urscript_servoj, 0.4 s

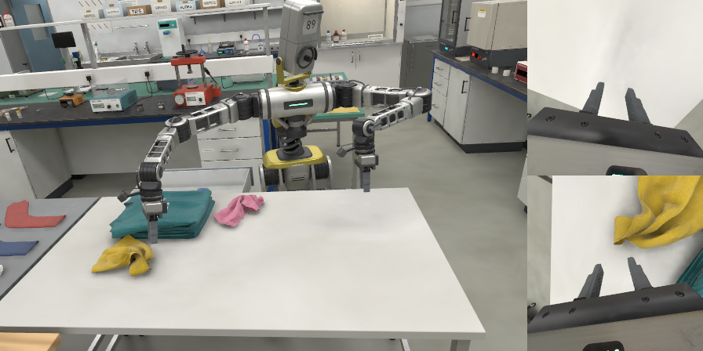R joints 83 62 -91 52 87 -66 64, 541 -568 915, 27 -13 -95, -92 -32 -22, 44. L joints 92 45 -97 113 79 -79 -28, 438 160 939, 18 -2 -98, -98 11 -18, 39. Torso joints 418. Base. Camera 1591 -285 1571, -90 7 -42, 12 99 -8
servoj([1.4491, 1.0790, -1.5856, 0.9163, 1.5125, -1.1494, 1.1229]) # right
rq_move(152) # right
servoj([1.5987, 0.7938, -1.6976, 1.9708, 1.3854, -1.3810, -0.4866]) # left
rq_move(165) # left
set_torso([0.418])
set_base([0.000, 0.000, 0.0000])

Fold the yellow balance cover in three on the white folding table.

servoj([1.3605, 1.0585, -1.5525, 0.8483, 1.5351, -1.0004, 1.3301]) # right
set_base([0.000, 0.000, 0.0001])
